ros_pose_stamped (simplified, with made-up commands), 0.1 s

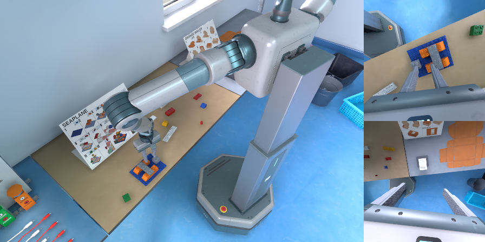R 413 -438 550, 0 0 -100, 0 -100 0, 128. L 228 542 67, 0 0 -100, -1 100 0, 41. Base. Camera -468 846 1168, 54 -40 -74, -59 -80 0
right_pose: {position: {x: 0.4132, y: -0.4377, z: 0.5504}, orientation: {x: -1.000, y: 0.001, z: 0.001, w: 0.000}}
right_gripper: {position: 0.1280}
left_pose: {position: {x: 0.2276, y: 0.5420, z: 0.0667}, orientation: {x: 0.007, y: -1.000, z: -0.002, w: 0.002}}
left_gripper: {position: 0.0407}
base: {forward: 0.0000, left: 0.0000, turn_left: 0.000}

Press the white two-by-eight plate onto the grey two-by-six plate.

right_pose: {position: {x: 0.4139, y: -0.4378, z: 0.5500}, orientation: {x: -1.000, y: 0.001, z: 0.000, w: 0.001}}
left_pose: {position: {x: 0.2699, y: 0.4655, z: 0.0702}, orientation: {x: -0.189, y: -0.982, z: -0.002, w: 0.002}}
left_gripper: {position: 0.0459}
base: {forward: 0.0000, left: -0.0001, turn_left: 0.000}
